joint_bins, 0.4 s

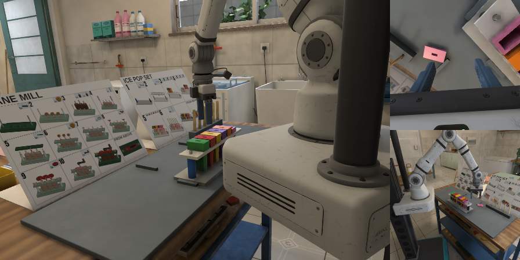R joints 2 37 111 -1 32 101, 556 -18 938, 0 -1 -100, -98 21 0, 68. Torso joints 589. Base. Camera -287 516 1171, 83 -49 -26, -52 -86 -5

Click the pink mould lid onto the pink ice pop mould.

129 155 98 128 131 181 158 128 128 128 128
